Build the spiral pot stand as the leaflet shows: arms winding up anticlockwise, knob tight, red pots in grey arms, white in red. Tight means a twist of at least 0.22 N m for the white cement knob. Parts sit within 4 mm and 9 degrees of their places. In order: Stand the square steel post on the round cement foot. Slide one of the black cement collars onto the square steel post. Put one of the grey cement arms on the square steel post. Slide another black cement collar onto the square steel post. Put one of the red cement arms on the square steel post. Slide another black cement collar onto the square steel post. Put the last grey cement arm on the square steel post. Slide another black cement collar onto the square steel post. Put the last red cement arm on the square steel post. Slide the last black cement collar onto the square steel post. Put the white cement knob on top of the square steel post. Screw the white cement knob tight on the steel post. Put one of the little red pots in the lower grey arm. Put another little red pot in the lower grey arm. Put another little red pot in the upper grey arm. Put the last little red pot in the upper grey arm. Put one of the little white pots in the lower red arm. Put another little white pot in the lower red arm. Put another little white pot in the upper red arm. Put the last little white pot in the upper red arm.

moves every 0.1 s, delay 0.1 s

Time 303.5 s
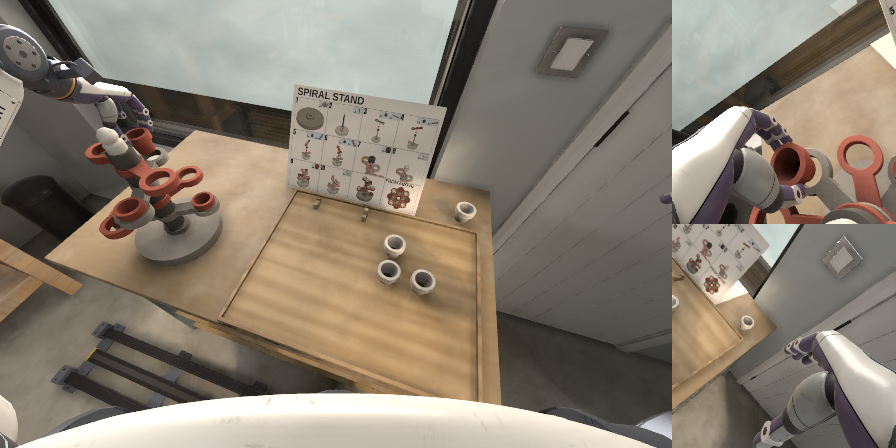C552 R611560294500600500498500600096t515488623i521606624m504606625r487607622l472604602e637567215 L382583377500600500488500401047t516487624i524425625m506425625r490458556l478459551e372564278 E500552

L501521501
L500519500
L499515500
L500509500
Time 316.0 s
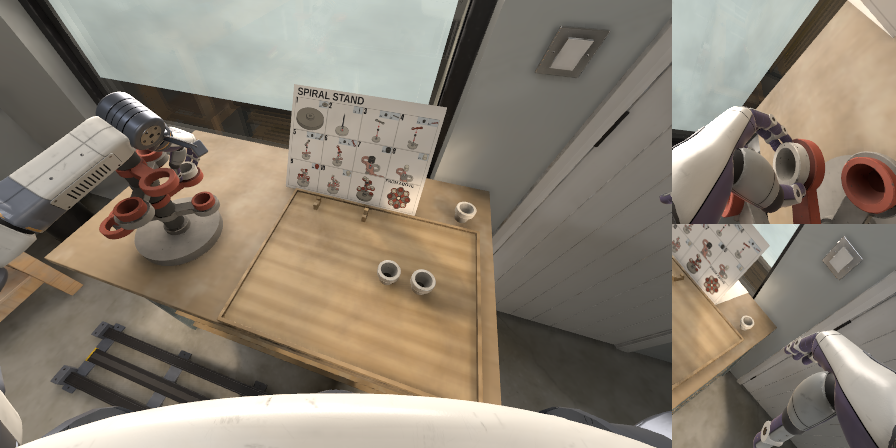C552 R611560294500600500498500600096t515488623i521606624m504606625r487607622l472604602e637567215 L401606374467594503488499401047t515486624i524424625m506424625r490457556l478458551e374572277 E500552

Lt500502500i500498500m500498500
Lt500504500i500496500m500496500
Lt500509500i500489500m500488500r500501502l500501501
Lt500509500i500490500r500504504l501503503
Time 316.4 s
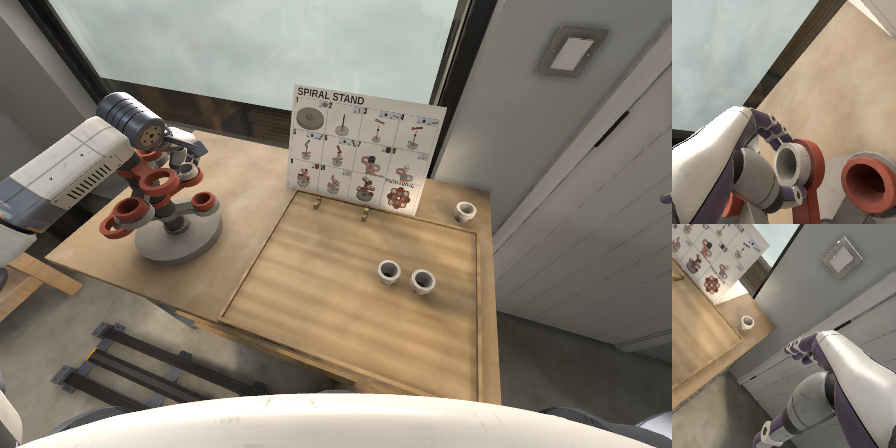C552 R611560294500600500498500600096t515488623i521606624m504606625r487607622l472604602e637567215 L401606375467594503488499401052t515488625i524421625m506422625r490457556l478458551e374572277 E500552

Lt500505500m500493500r500501505l501502505
Lr500501503
Lt500499500r500499505l500500502
L500499500l500500502
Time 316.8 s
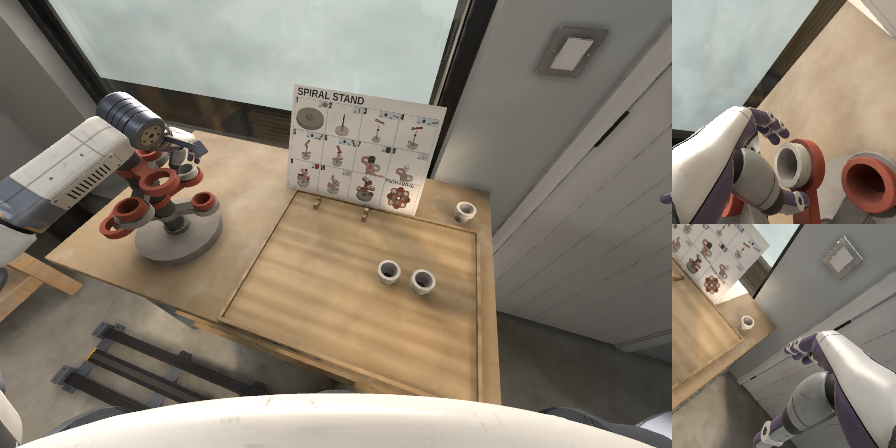C552 R611560294500600500498500600096t515488623i521606624m504606625r487607622l472604602e637567215 L401606375467594503488499401069t515496625i524412625m506412625r490459561l479461556e374572277 E500552

hold
Lr500500502
L507501497499501499500l501500502
L520502491498503496500
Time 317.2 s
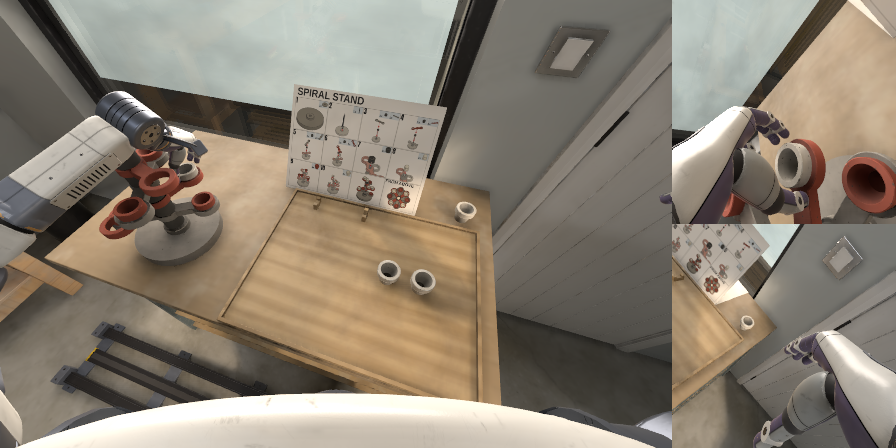C552 R611560294500600500498500600096t515488623i521606624m504606625r487607622l472604602e637567215 L401606375467594503488499401069t515495625i524412625m506412625r490459564l478461557e374572278 E500552

L535504484497505494500r500501501
L546505479496506492500l500500501
L552506477495507491500
L554507476494508490500
